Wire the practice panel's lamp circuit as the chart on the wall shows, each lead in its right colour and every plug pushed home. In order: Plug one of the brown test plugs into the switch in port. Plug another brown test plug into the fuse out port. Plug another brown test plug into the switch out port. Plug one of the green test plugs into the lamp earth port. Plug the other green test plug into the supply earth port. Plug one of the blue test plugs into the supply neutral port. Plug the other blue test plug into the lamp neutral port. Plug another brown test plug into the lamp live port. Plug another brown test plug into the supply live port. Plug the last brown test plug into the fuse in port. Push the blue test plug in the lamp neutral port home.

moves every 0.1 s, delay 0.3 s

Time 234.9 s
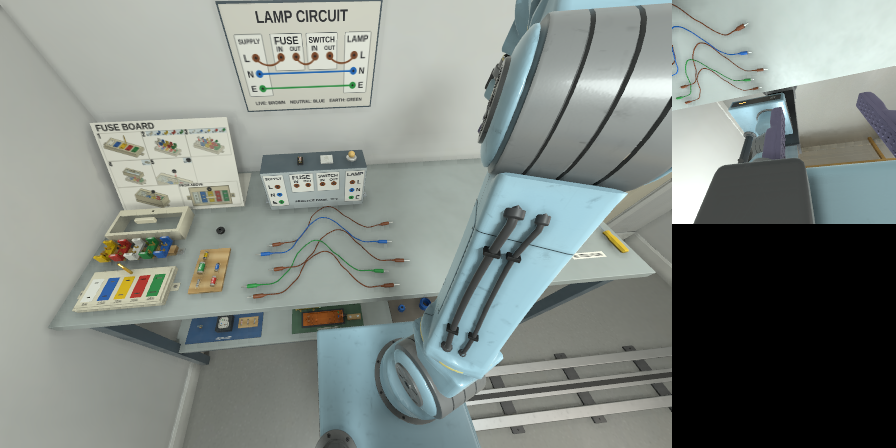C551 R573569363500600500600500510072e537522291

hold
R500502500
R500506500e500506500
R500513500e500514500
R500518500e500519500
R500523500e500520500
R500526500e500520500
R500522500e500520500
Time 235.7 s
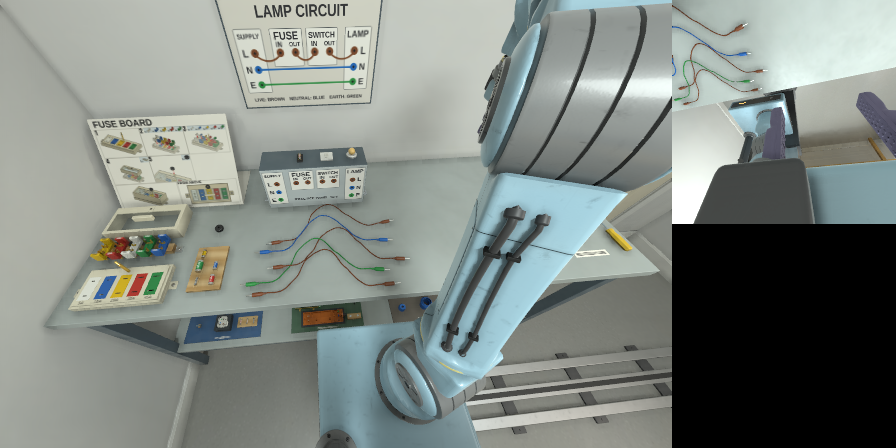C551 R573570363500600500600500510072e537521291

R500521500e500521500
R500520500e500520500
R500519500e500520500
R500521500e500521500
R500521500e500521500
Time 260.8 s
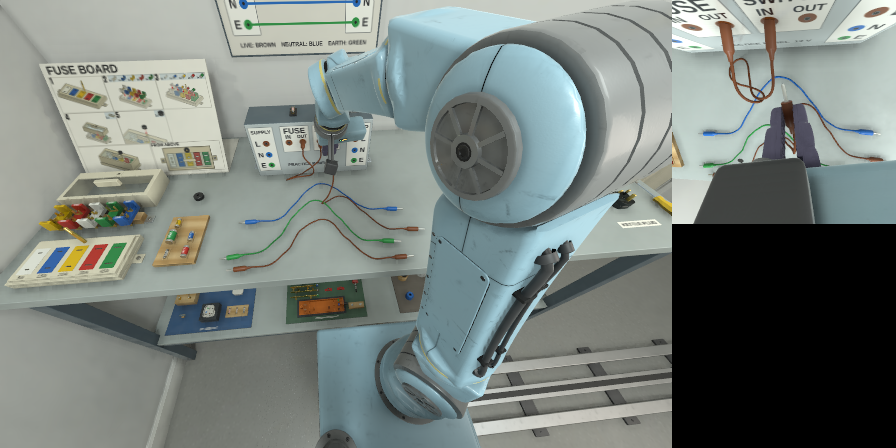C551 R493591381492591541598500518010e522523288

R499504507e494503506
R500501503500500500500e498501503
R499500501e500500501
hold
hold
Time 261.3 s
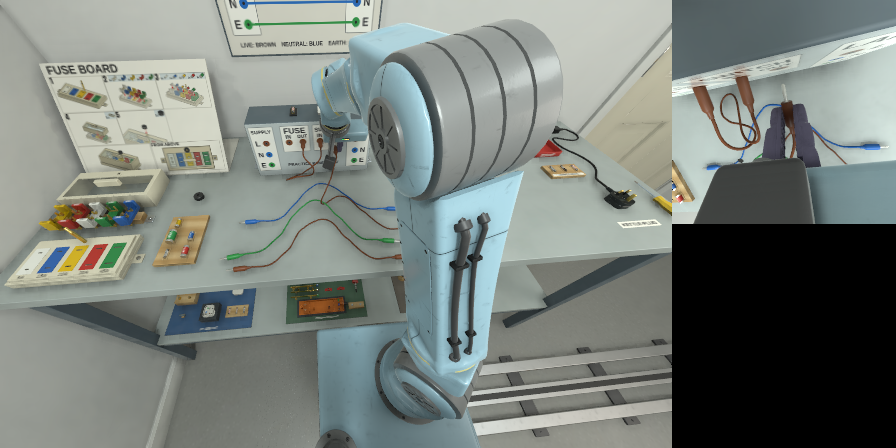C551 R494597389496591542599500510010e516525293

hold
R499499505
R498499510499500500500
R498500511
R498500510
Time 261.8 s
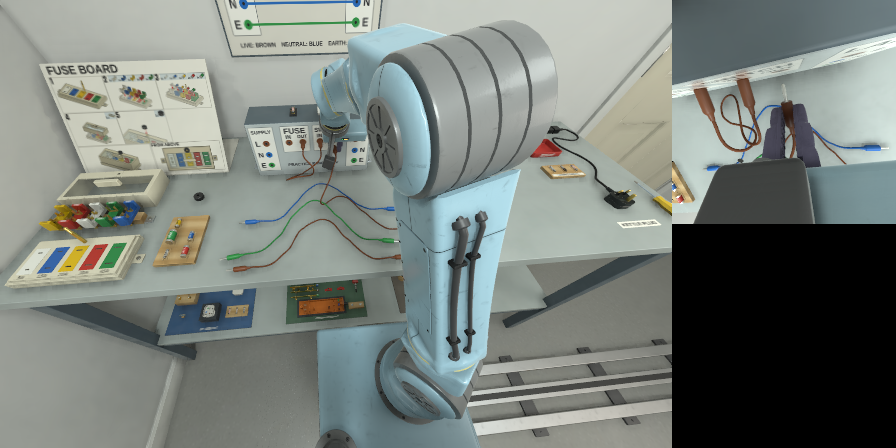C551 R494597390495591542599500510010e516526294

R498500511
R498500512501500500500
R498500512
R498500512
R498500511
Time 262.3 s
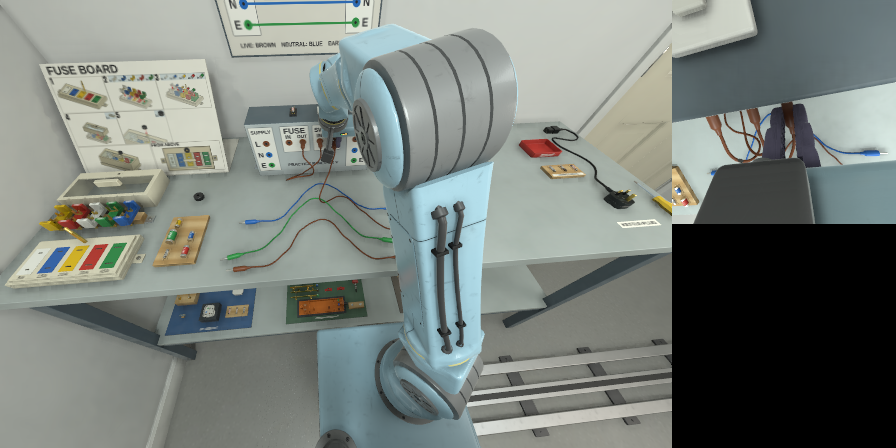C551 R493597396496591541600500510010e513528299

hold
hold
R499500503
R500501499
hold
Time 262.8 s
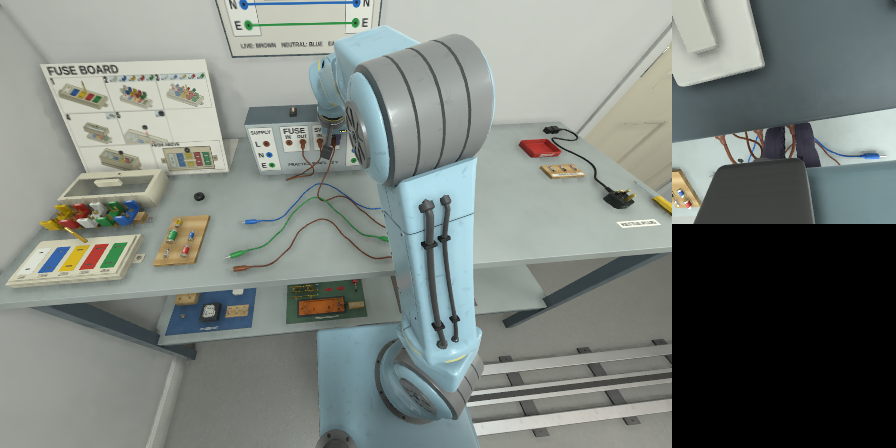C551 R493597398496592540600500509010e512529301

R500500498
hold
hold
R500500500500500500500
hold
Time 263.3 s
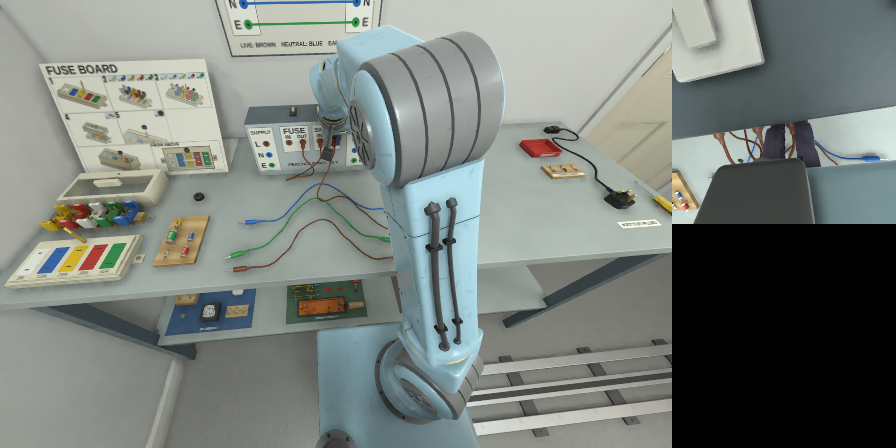C551 R493597397496591542600500510010e513528299

hold
hold
R500500500500500500510
R500500500500500500509
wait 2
R500497499
R498491497
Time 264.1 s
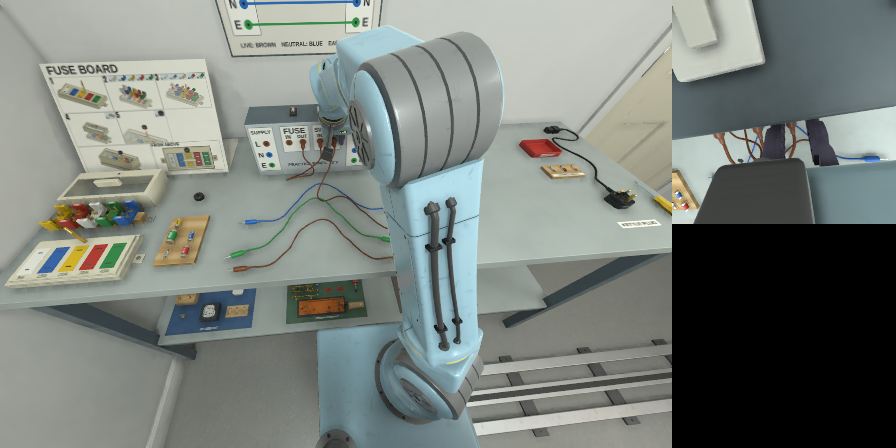C551 R493597397496591542600500510019e513528299

R499485493500503500500
R505484485499511500500
R512485478500519500500
R517487473500525500500
R519491471500528500503
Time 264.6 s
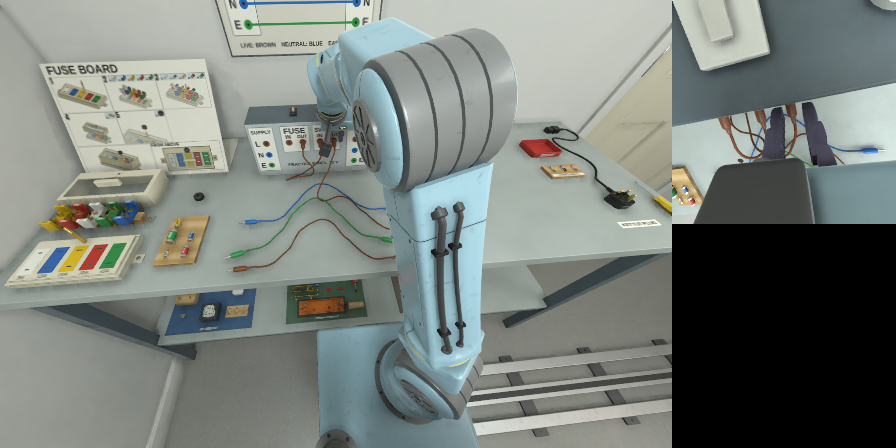C551 R494591393499591541600500502019e514527295

R520493470500530500500
R521495469500530500500
R522499468500530500500
R521504468499531499504
R521508468499531499500
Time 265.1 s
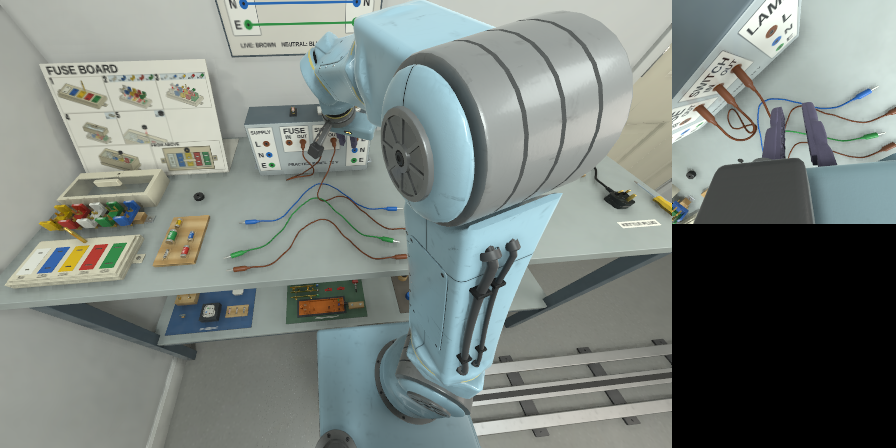C551 R504586378519591537588501452019e520523283

R520512468500531500500
R521516467500530500500
R520520468499529500500
R519524468499530500500
R519527468499530499503
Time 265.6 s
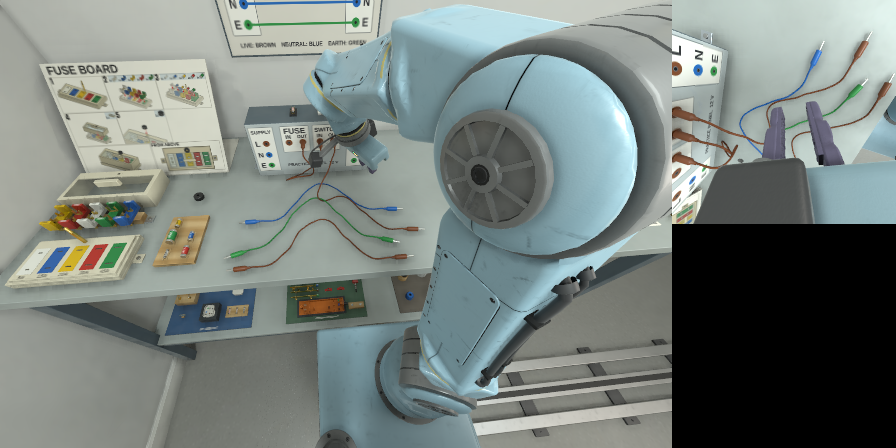C551 R516591360537591520547501412023e527521278

R519530467500530499500
R518530469500528500500
R514529475499523501500
R510526481499518500500
R506520489500510500500
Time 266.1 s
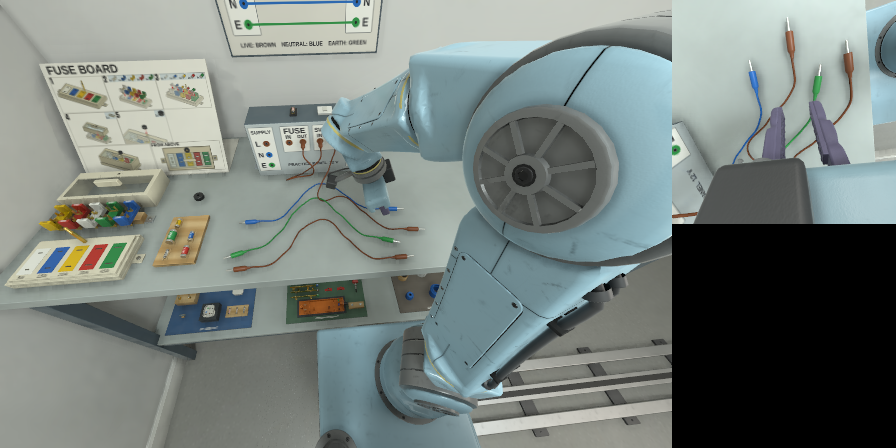C551 R526606343542591498493501400026e530520277

R503513496500504500500e489502502
R501507498e491501501
hold
hold
hold
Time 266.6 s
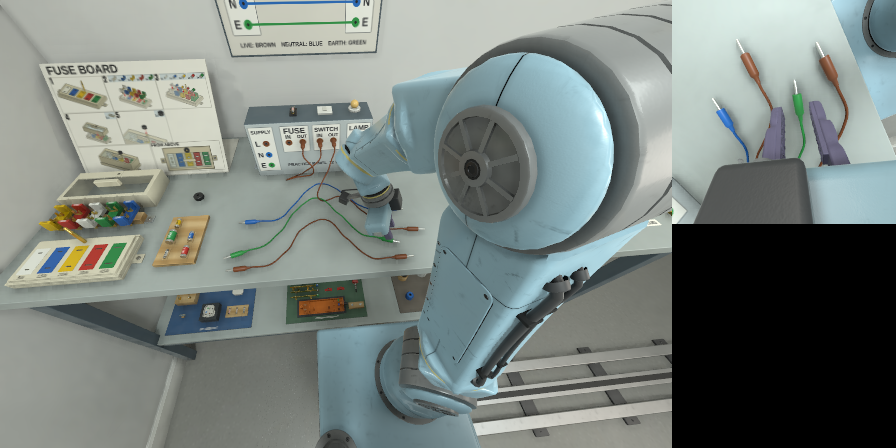C551 R530616337541590489475500403026e525521279

R500504499500500501500
R500509497501501502500
R499512496501501502500
R499513497500501502500
R500511499
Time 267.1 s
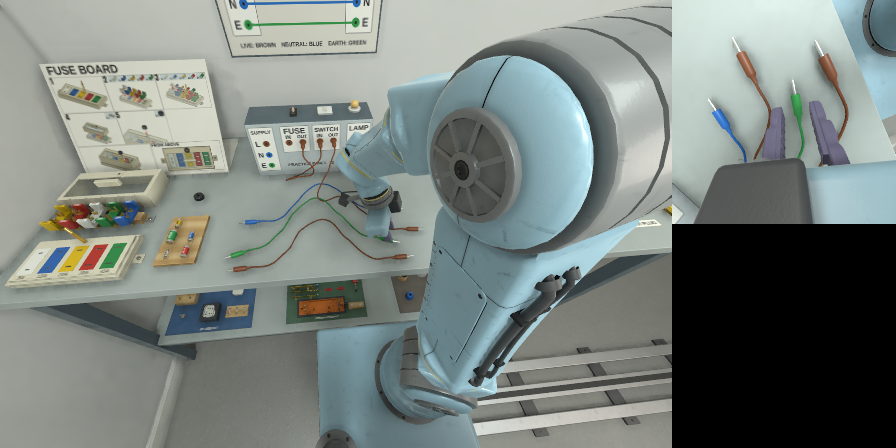C551 R530618336540591490475500403026e524521279

R500509499500500500491
R499505498
R499501497
hold
hold
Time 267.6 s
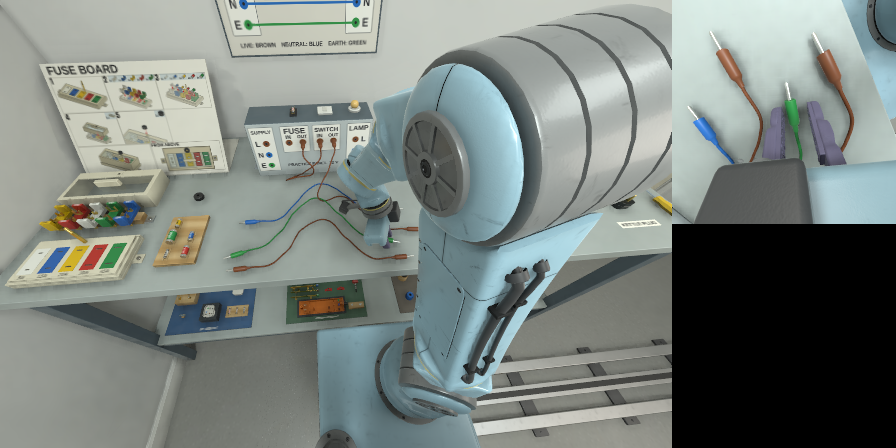C551 R529623335538592489474500403017e521522280

R500500500500500500483
hold
hold
hold
hold
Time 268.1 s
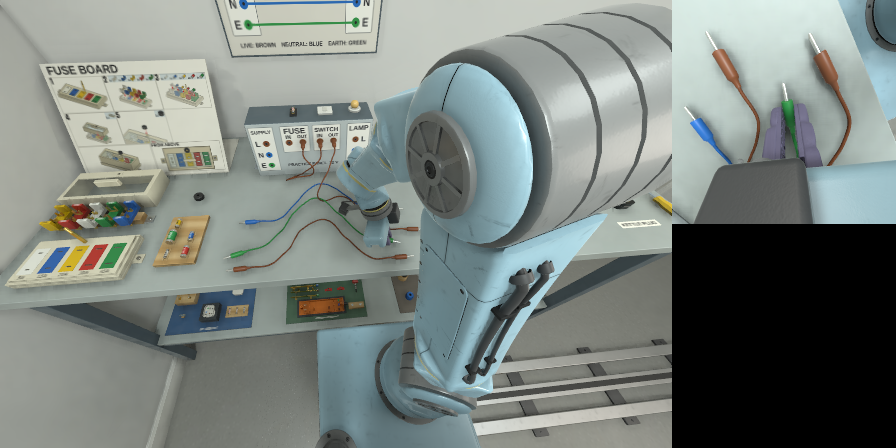C551 R529623334538592489474500403010e521522280

hold
R500492500
R500483501500498500500
R498473508500491500500
R495467516500483500500
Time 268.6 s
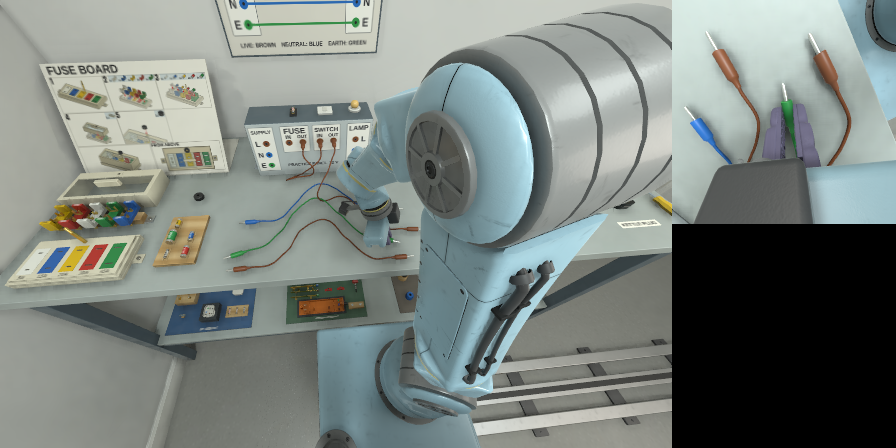C551 R529622334538592489474500404010e523521279

R493464522500475499500
R492464526500471499500
R490467529500469499500
R491472528500469499500
R490477529501468499500
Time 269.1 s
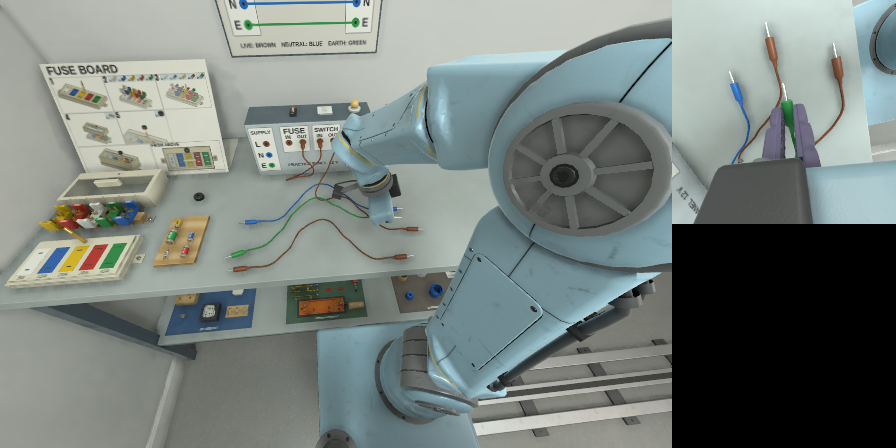C551 R526604344540592504510500400010e535520275

R491484528501469500500
R490492528501469500500
R490499527501469499500
R489506527501469499500
R489513527500469500500
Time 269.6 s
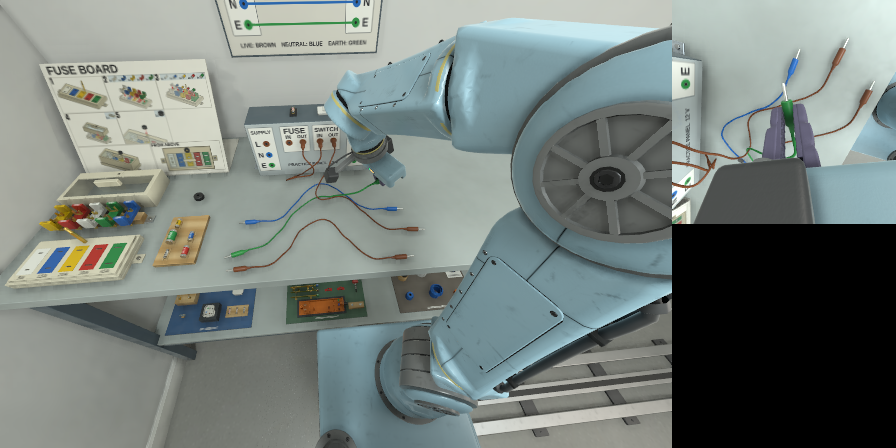C551 R521594359531591526564500423010e535520275

R489521527500468500500
R489527526501469500500e475506516
R490528524501472501500
R490527523501473501500
R492525525501477500500
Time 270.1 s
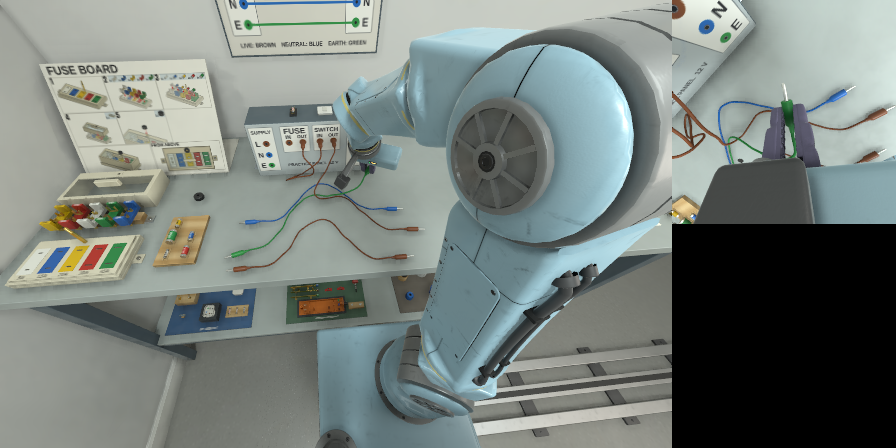C551 R514603375510591540597499478010e525521281

R493523528500483500500
R495517525500490501500
R497509520
R498502512
R499501505
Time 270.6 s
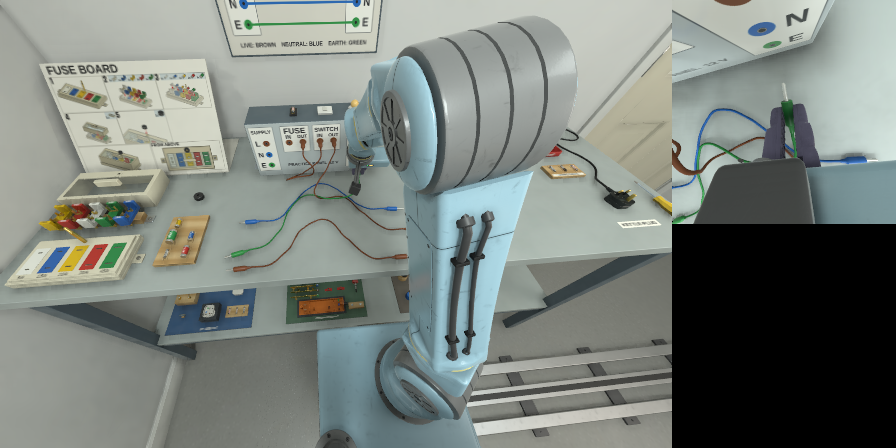C551 R510614387496591542600500510010e518526296

hold
R500500500
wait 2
R500500505499500500500
R499499509498500500500
R498500511
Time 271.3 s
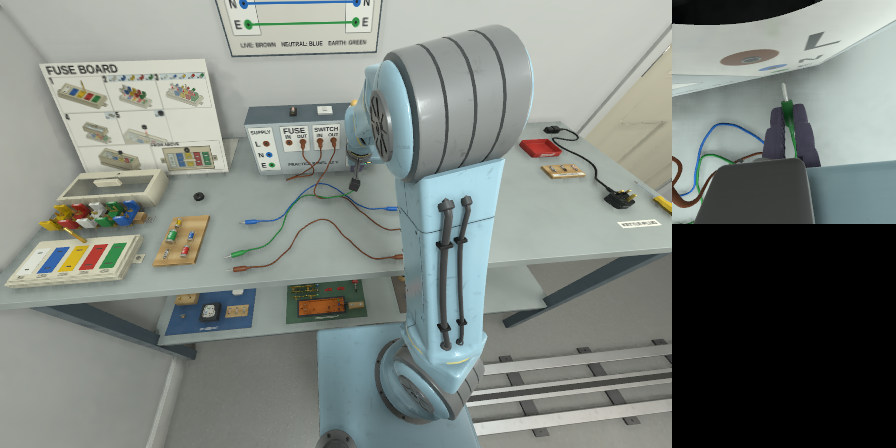C551 R510615391495591542599500510010e517527299

R499500510
R499500511
R499501512
R499501512
R499501512
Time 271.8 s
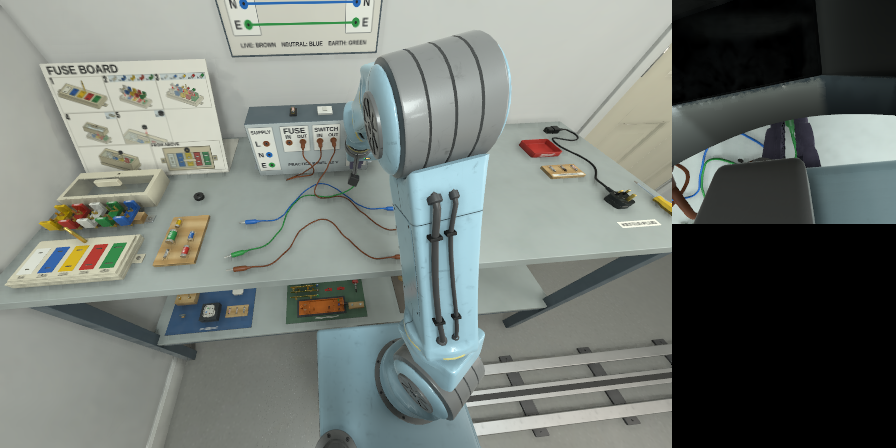C551 R509614395495591540599500510010e516529304

R499501511
hold
hold
R500501503
R500501499
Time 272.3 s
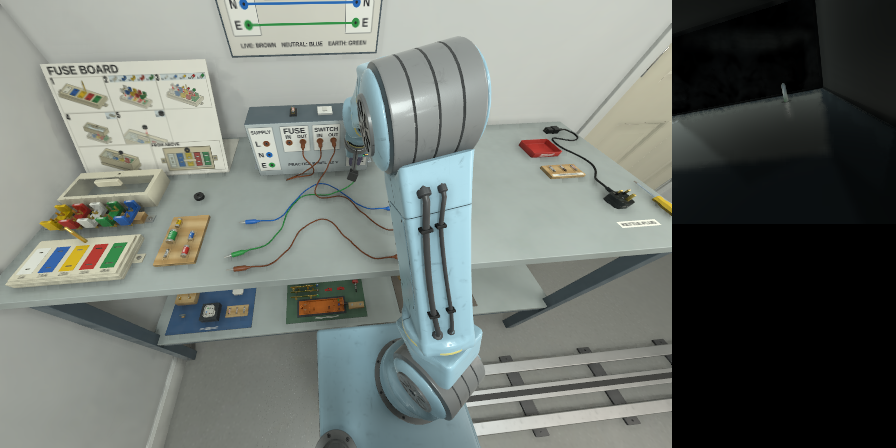C551 R509614399496592539600501510010e515530307

hold
hold
R501500499499500500510
R501500499499500500509
hold
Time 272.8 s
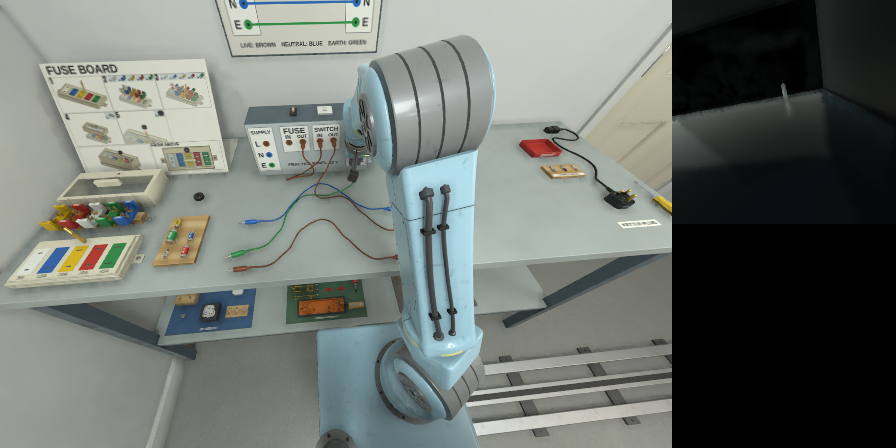C551 R509614398495591541599500510010e515530305

R500500499
R500499499
R499493498
R496486495500499499500
R488481486501493499500
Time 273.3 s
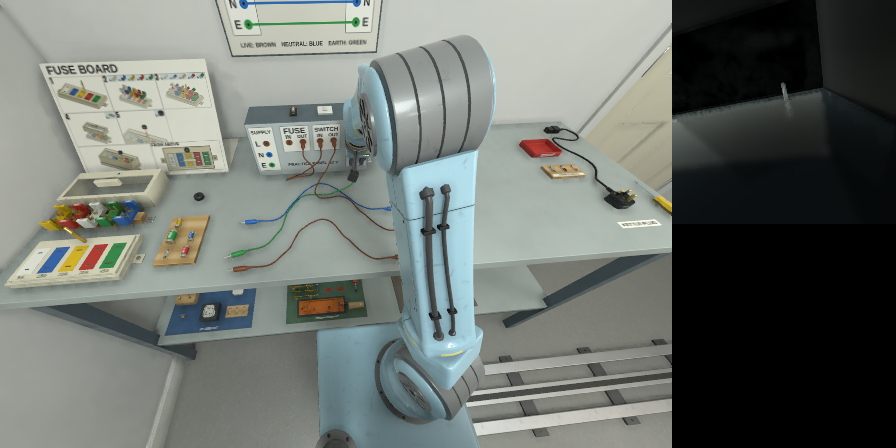C551 R509614398495592540599501510019e516530305

R480481475500487500500
R474481465500481500500
R469482460500476500503
R466483457500474501500
R465484456500474501500
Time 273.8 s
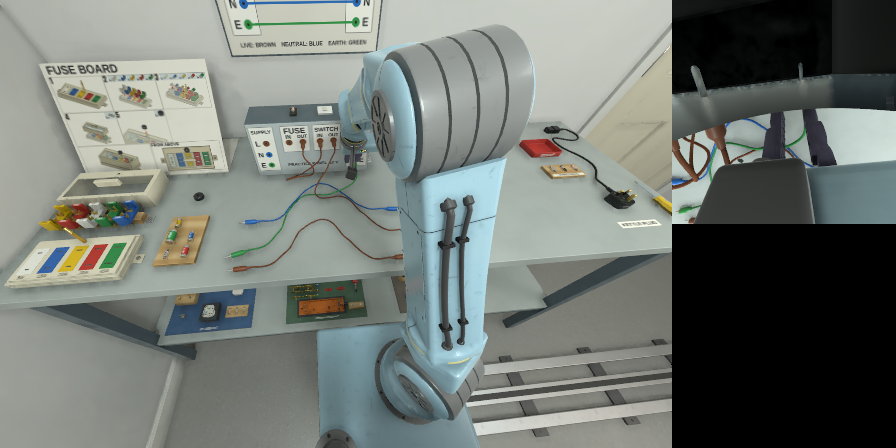C551 R503606390490591539597500524019e521525294

R464486455500473500500
R464490455500472500500
R462495455500471500500
R460499455500470500500
R460503458499470501500
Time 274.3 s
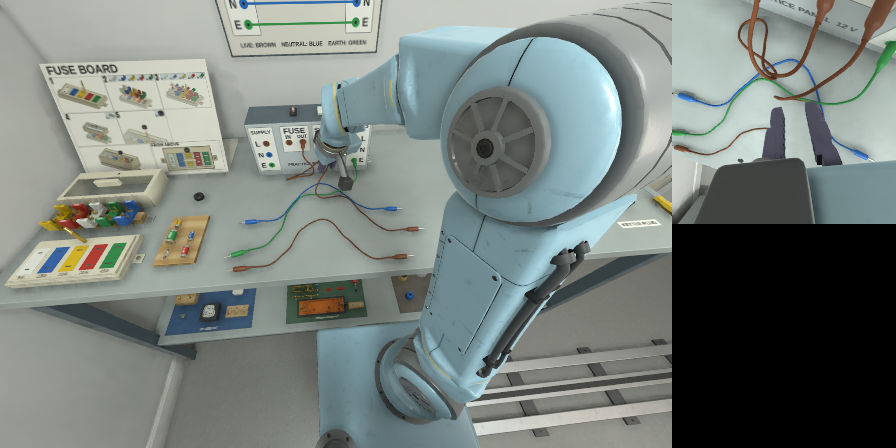C551 R484598366472591531574500568022e530521280

R460508459499470501503
R461513461500470500500
R460517462500469500500
R461521463500470501500
R463522466499471501500
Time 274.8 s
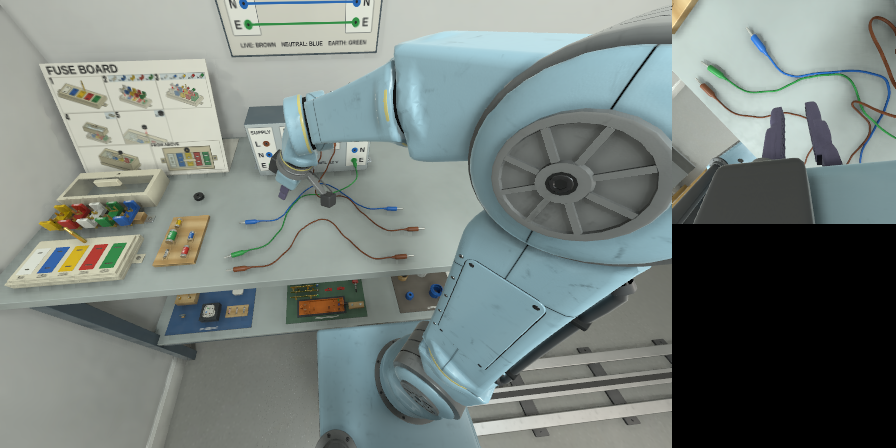C551 R462599342460591510525500597025e529520278

R468522471499475501500e473507511
R474522478500481501500e475507510
R484519486500488500500
R494515494500495500500
R498508498
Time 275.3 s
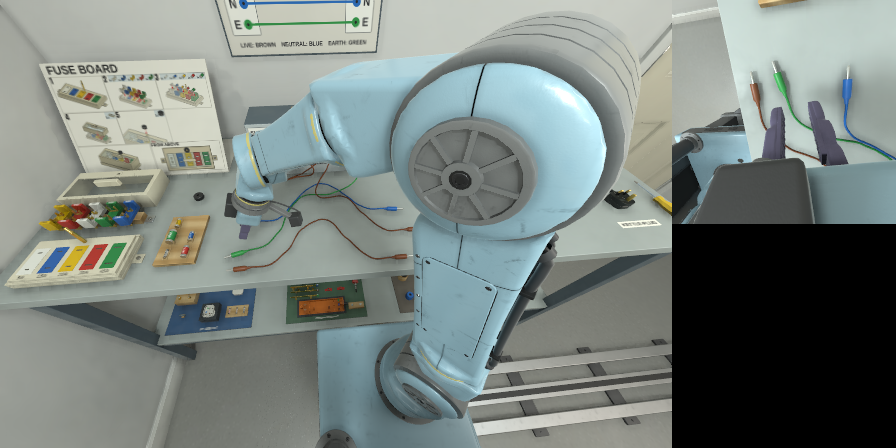C551 R443610323460591488472500596025e516523284

R499503500500500500500
hold
hold
hold
R500504501
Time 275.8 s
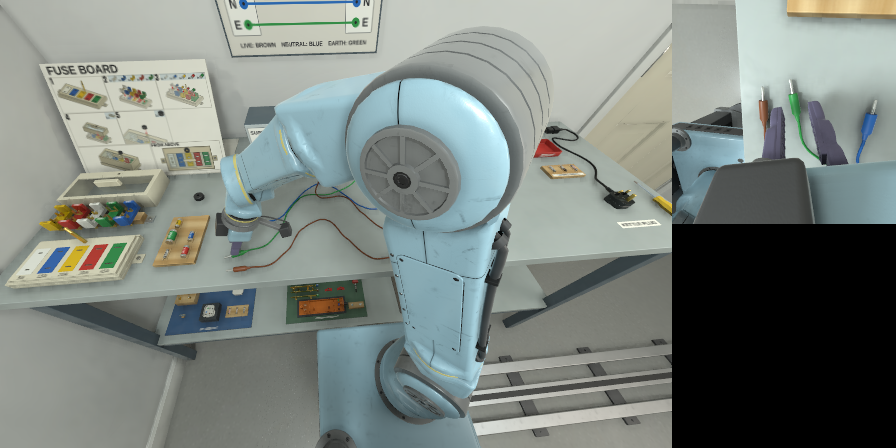C551 R440616320461591485465500594025e513525286

R499509501500499499500
R498513501501499498500
R498514501
R500512500
R500510501500500500492
R500505502
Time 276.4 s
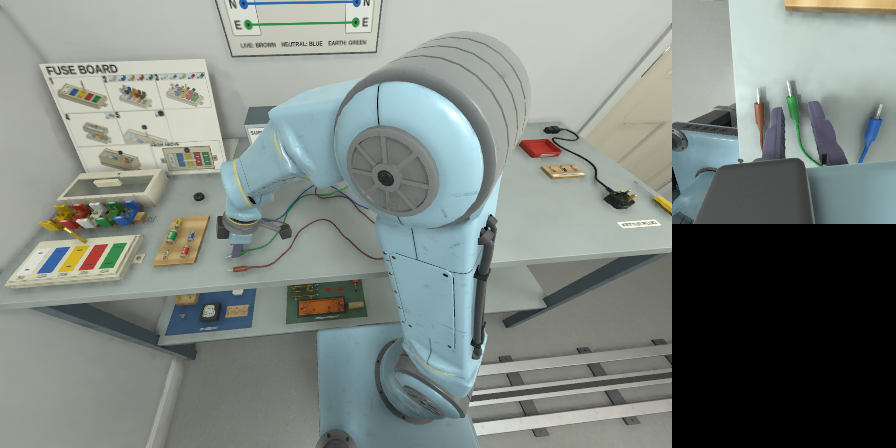C551 R439620321462592486464500593025e510526288

R499502503
R499502502500500500483
hold
R499502501
hold
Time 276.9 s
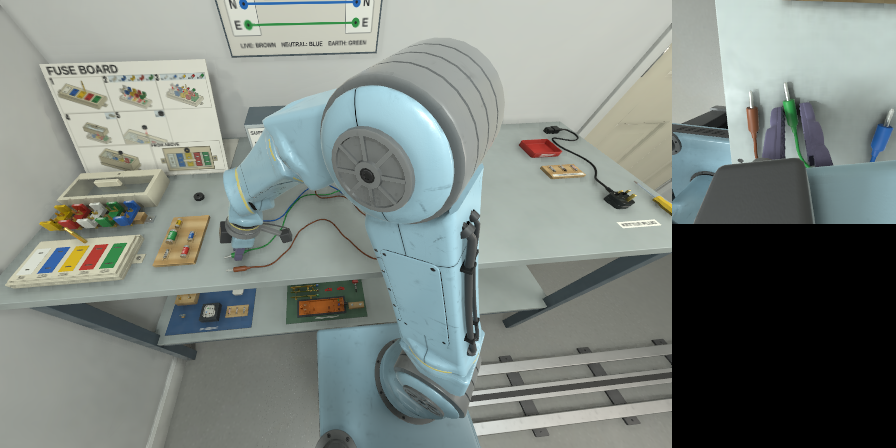C551 R439623321462592486464500593015e509527289

hold
hold
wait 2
R500494500
R500487501500502499500
R500483503500509500500
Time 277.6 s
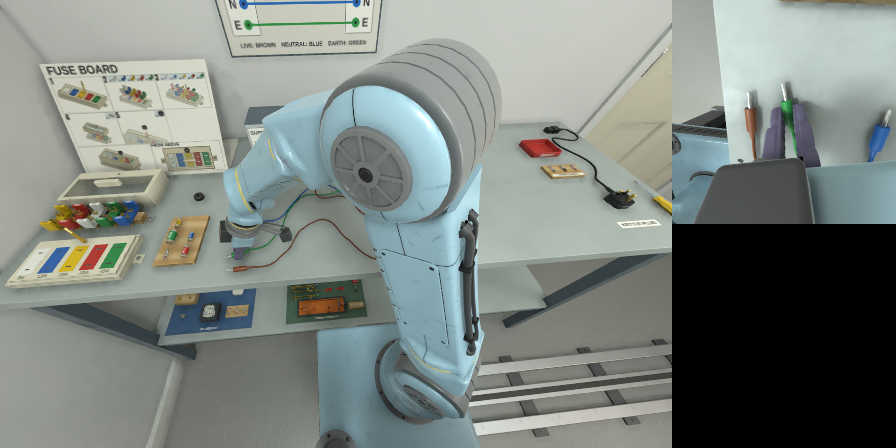C551 R439623321462592485464500593010e509527289

R500484506500517500500
R500490509500524500500
R500495511500528501500
R502498513500530501500
R503498516500531500500
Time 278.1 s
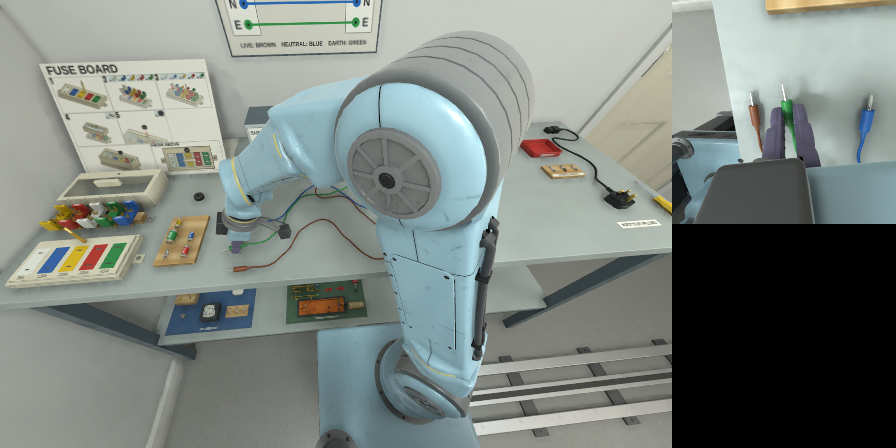C551 R439616323461592493482500598010e512525284

R503498520500530500500
R504498524500530500500
R505498528500531500500
R506498532501530500500e482505494
R507498537501530500500e477507495
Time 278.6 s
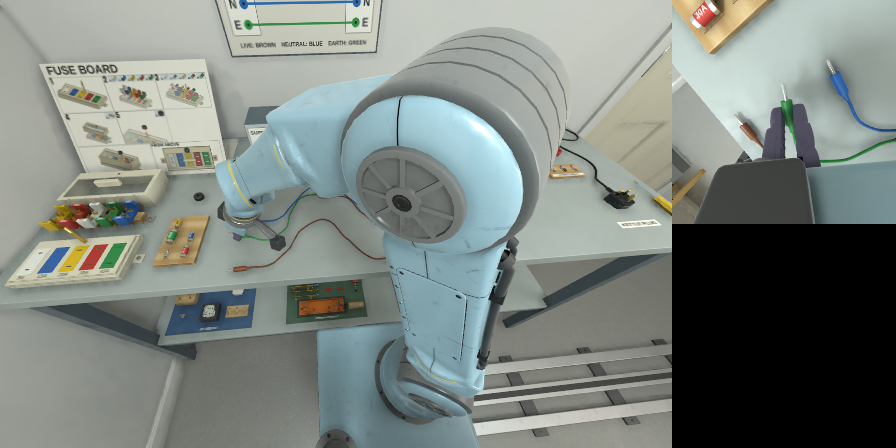C551 R440615333462591515538501593010e511524280

R507498540501530500500
R508498545500531500500
R510498548500531500500
R510499549501529500500
R509500548501527500500
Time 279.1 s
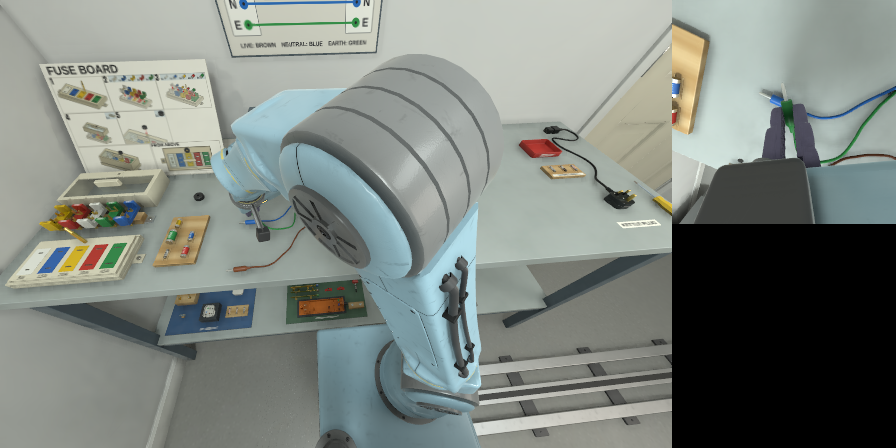C551 R444614352476591534582500557010e498529280

R506503543501520500500
R503505537500512500500
R500504527500506500500
R499502518
R499500508
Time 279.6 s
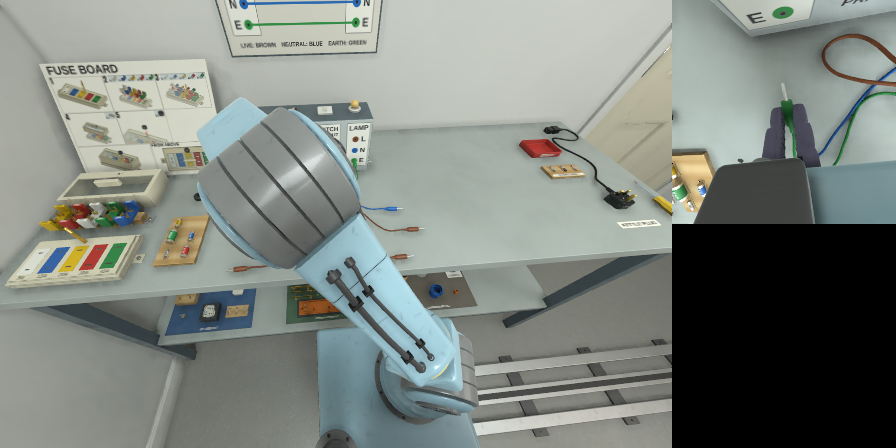C551 R448614380495591542599500511010e483540289

hold
R500500500
hold
hold
hold
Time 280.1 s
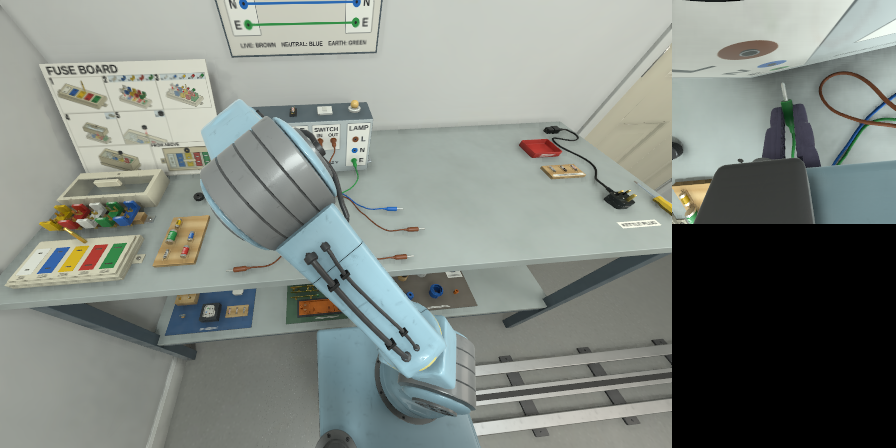C551 R448615385496591542600500510010e481542293

R500500505
R500499511499500500500
R500500513
R499500511
R499500511
R500500512
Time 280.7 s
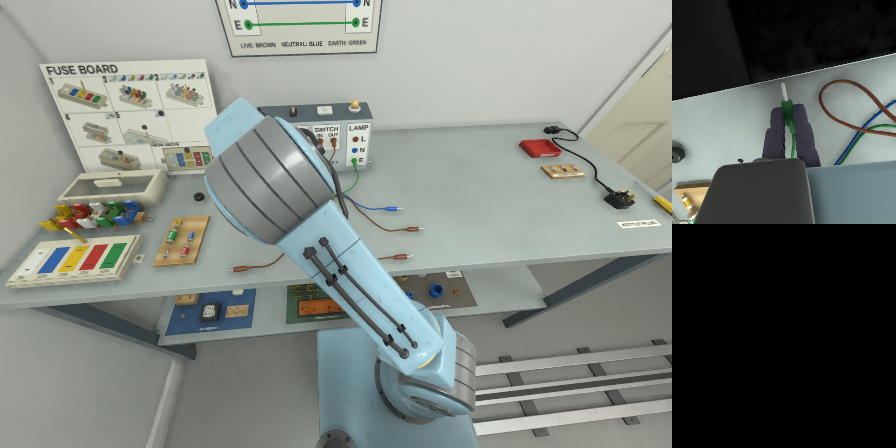C551 R448615388496591541600500510010e481543296

R500501512
R500501512
R500501511
R500501508
hold
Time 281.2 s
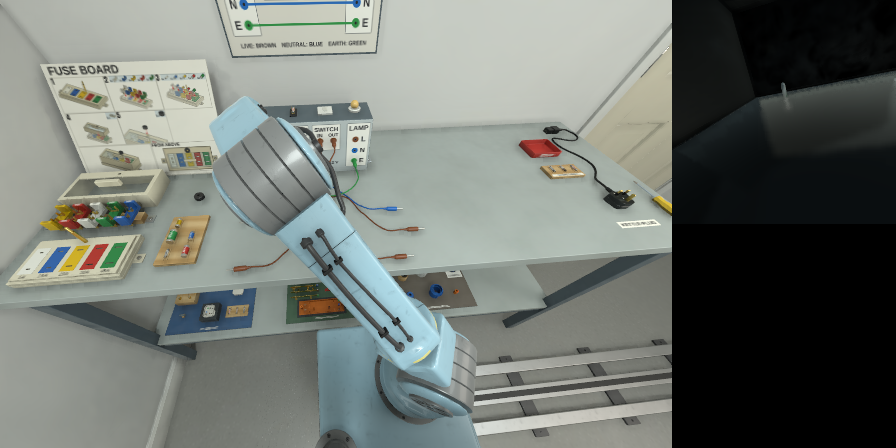C551 R447615393496592540600500510010e480546300

hold
R500501504
R500500500
R500500499
hold
hold
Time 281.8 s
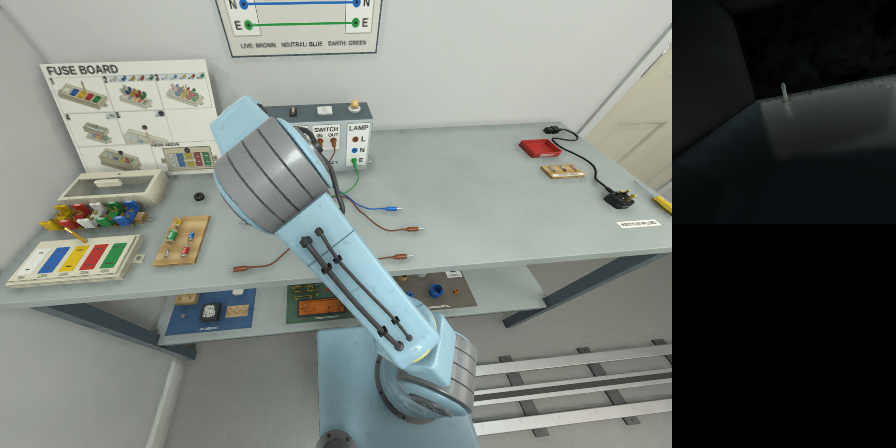C551 R447615392496591541600500510010e480545299

R500500499500500500510
R500500499500500500509
hold
R501500500
R500496499
R498488497e499499495
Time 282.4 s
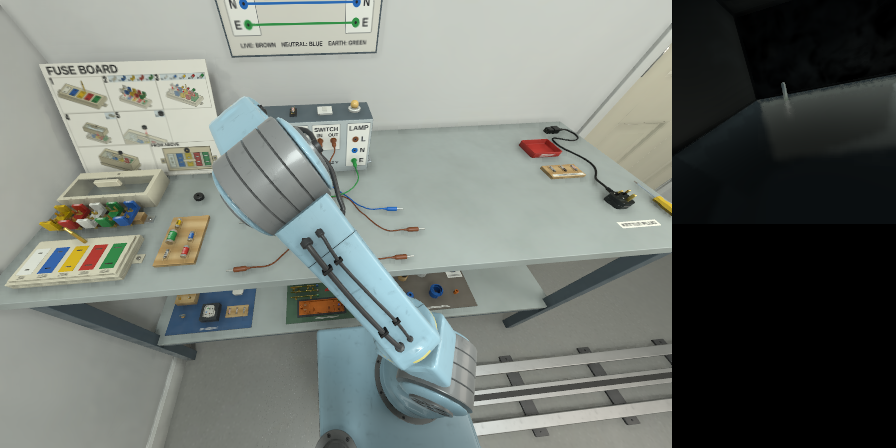C551 R447615392496591541599500510019e480545299

R496478492500495500500
R495470484500486500500
R497465477500478500503
R496465471500472500503
R496470469500469500500
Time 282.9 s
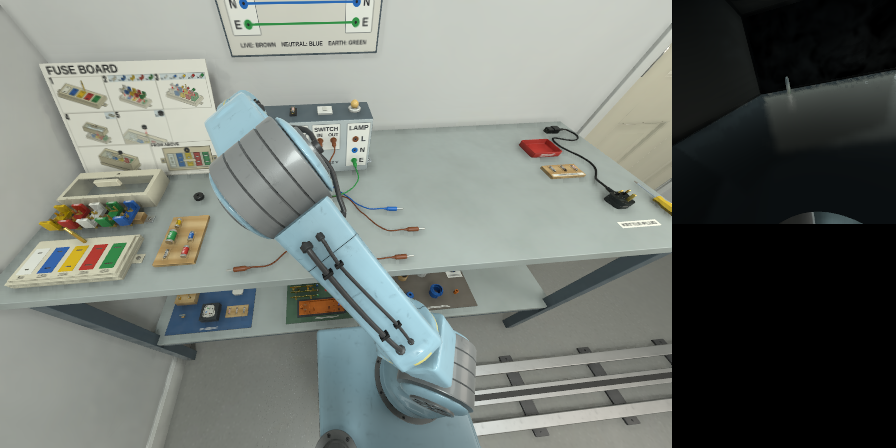C551 R446608389494591541599500516019e485541296

R496477469500469500500
R495486468500468500500
R496494468500468501500
R497504468500469501500
R497513467500468500503
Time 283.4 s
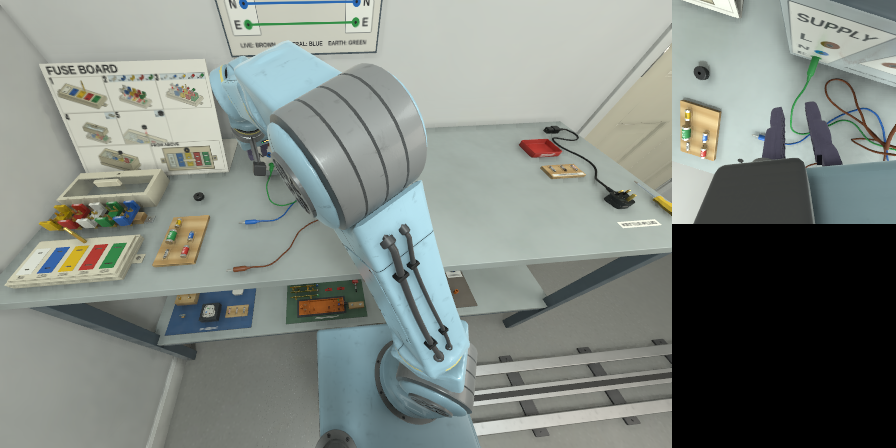C551 R444592373473591532575500566022e503529290

R497523468500469500500
R497532468500469500500
R498535470500471500500e498501505
R499537473499474500500
R499532482499482500500
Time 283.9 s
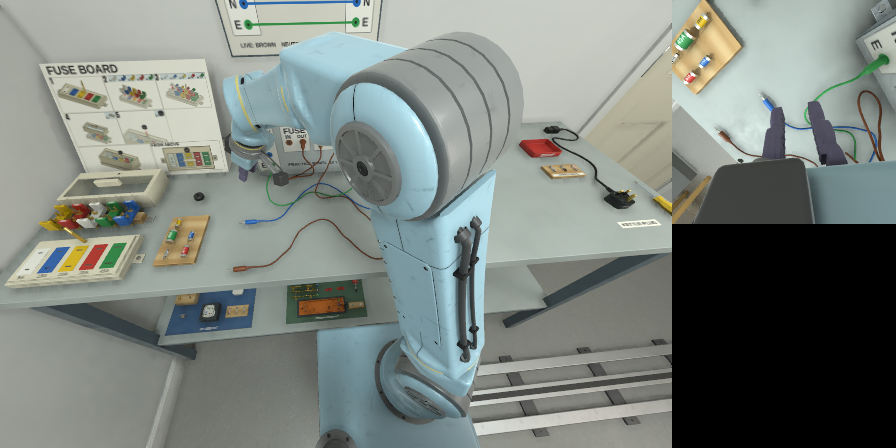C551 R442599355459591511525500597025e511526290

R500524491500491500500
R500514496
R500505499500499500500
R500502500
hold
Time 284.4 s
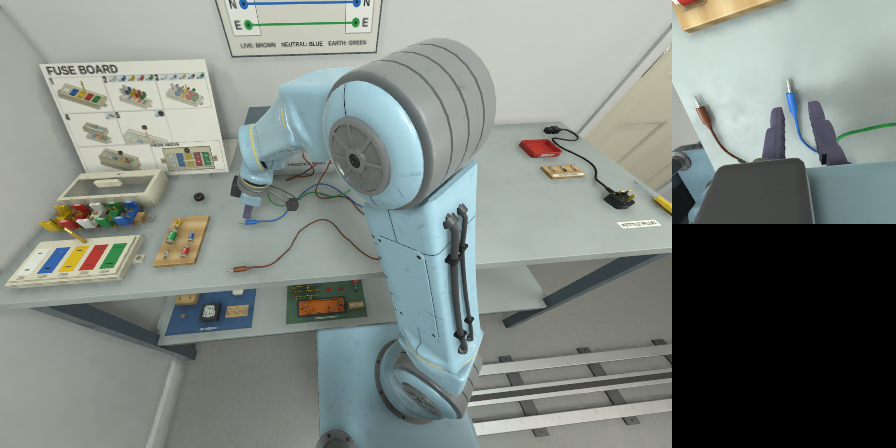C551 R441615344458591496491500600025e509528294

hold
hold
R499508500500500499500
R499515501500500497500
R499517501
R500514501500500499492
